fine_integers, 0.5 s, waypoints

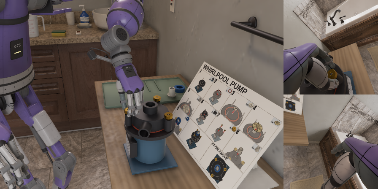R 391 -344 222, 0 0 -100, 100 0 0, 96, tips 15 -12 123, 21 106 124, 4 106 125, -13 107 122. L 488 11 201, -1 0 -100, -86 51 1, 29, tips 15 -24 125, 24 -68 125, 7 -69 126, -10 -40 66. Base. Camera 829 -571 596, -40 80 -45, 89 45 1
39149,-34432,22213,22212,22210,2,9600,1495,-1203,12307,2109,10564,12424,396,10632,12533,-1253,10668,12163,48762,1141,20110,15506,-27249,-92,2936,1543,-2435,12456,2382,-6829,12506,656,-6913,12571,-994,-4026,6553,0,0,0

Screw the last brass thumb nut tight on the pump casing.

39141,-34446,22170,22211,22218,5,9600,1492,-1200,12307,2112,10562,12425,393,10631,12533,-1256,10666,12164,48899,1244,20129,18144,-25680,-20,1564,1551,-3396,12286,2336,-6045,12468,644,-6123,12423,-989,-4029,6575,0,6,2
